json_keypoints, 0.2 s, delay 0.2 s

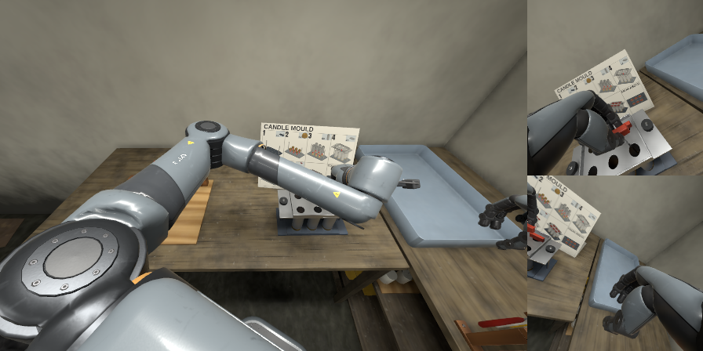R 511 -325 296, -1 -1 -100, 99 13 -1, 34, tips 17 22 123, 26 72 125, 6 72 124, -13 40 66. L 551 -24 229, 13 -9 -99, -87 -48 -8, 8, tips 17 -34 124, 24 -58 125, 6 -59 124, -14 -42 56. Base. Head 27 45. Camera 123 37 645, 63 32 -70, 46 -89 0
{"right": {"points": [512.3, -323.9, 415.6, 484.0, -328.9, 296.0, 537.5, -321.7, 295.3], "thumb": [16.9, 21.5, 123.5], "index": [25.8, 72.2, 124.6], "middle": [5.6, 71.9, 124.2], "ring": [-13.1, 40.4, 66.3]}, "left": {"points": [534.9, -13.1, 347.1, 539.1, -30.3, 227.6, 563.1, -16.9, 229.7], "thumb": [16.6, -34.5, 123.6], "index": [24.5, -58.1, 125.4], "middle": [5.6, -58.9, 124.4], "ring": [-13.5, -42.4, 56.3]}, "base": [0.0, 0.0, 0.000], "head": [0.473, 0.779]}

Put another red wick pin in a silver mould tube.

{"right": {"points": [512.0, -323.6, 415.4, 483.7, -328.7, 295.8, 537.4, -321.4, 295.0], "thumb": [17.2, 21.0, 123.5], "index": [25.6, 72.1, 124.5], "ring": [-13.3, 39.8, 66.2]}, "left": {"points": [535.4, -12.7, 283.9, 542.9, -28.2, 164.7, 560.3, -18.6, 166.2], "thumb": [17.5, -45.2, 120.1], "index": [23.5, -51.4, 123.3], "middle": [5.6, -55.2, 122.6], "ring": [-13.3, -41.7, 56.8]}, "base": [0.1, 0.0, 0.000]}
